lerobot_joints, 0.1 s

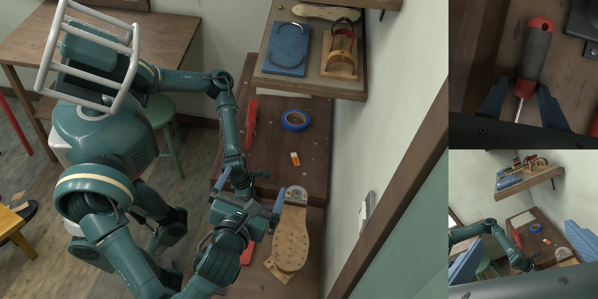R joints 50 44 11 106 -66 88 -11, 421 -250 523, 33 93 -15, 93 -35 -12, 110. L joints 72 21 -104 98 -131 68 80, 456 31 20, 33 -6 -94, -16 -99 1, 41. Torso joints 390. Base. Camera 367 -731 1186, -1 65 -76, 100 2 0
{"right_j1.pos": 50.4, "right_j2.pos": 44.1, "right_j3.pos": 10.7, "right_j4.pos": 105.6, "right_j5.pos": -66.1, "right_j6.pos": 88.4, "right_j7.pos": -11.5, "right_grip.pos": 100, "left_j1.pos": 72.3, "left_j2.pos": 21.2, "left_j3.pos": -104.2, "left_j4.pos": 98.5, "left_j5.pos": -130.5, "left_j6.pos": 67.8, "left_j7.pos": 80.2, "left_grip.pos": 38, "t1.pos": 390.2, "forward.pos": 0.0, "left.pos": 0.0, "turn_left.pos": 0.0}

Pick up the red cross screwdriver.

{"right_j1.pos": 50.3, "right_j2.pos": 44.1, "right_j3.pos": 10.7, "right_j4.pos": 105.6, "right_j5.pos": -66.1, "right_j6.pos": 88.3, "right_j7.pos": -11.5, "right_grip.pos": 100, "left_j1.pos": 72.3, "left_j2.pos": 21.3, "left_j3.pos": -104.2, "left_j4.pos": 98.6, "left_j5.pos": -130.6, "left_j6.pos": 67.8, "left_j7.pos": 80.3, "left_grip.pos": 38, "t1.pos": 390.2, "forward.pos": 0.0, "left.pos": 0.0, "turn_left.pos": 0.0}
